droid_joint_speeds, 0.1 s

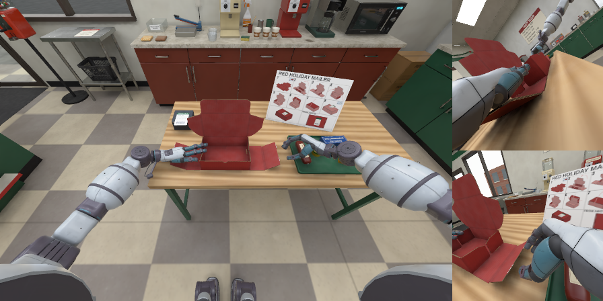R joints 32 64 -42 95 119 -25 -14, 632 -318 71, 0 70 -72, 98 13 13, 46, tips 21 25 153, 30 91 154, 6 91 155. L joints 27 38 -26 81 115 -55 -95, 638 195 -18, 26 -52 -81, -19 79 -58, 35, tips 73 -128 91, 38 -177 120, 6 -190 126. Torso joints 543. Base. Head 0 52. Camera 135 -1 714, 62 0 -79, 0 -100 0

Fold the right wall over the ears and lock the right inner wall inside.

[0.10, -0.18, -0.23, -0.10, -0.17, 0.13, 0.06, 0.61, 0.000, 0.000, 0.000, 0.000, 0.000, 0.000, 0.000, 0.000, 0.000, -0.03, 0.00, 0.00, 0.00, 0.00, 0.00, -0.01, 0.83, 0.000, 0.000, 0.000, 0.004, -0.009, -0.015, 0.000, 0.000, 0.000, 0.007, 0.000, 0.000, 0.00, 0.00, 0.00]
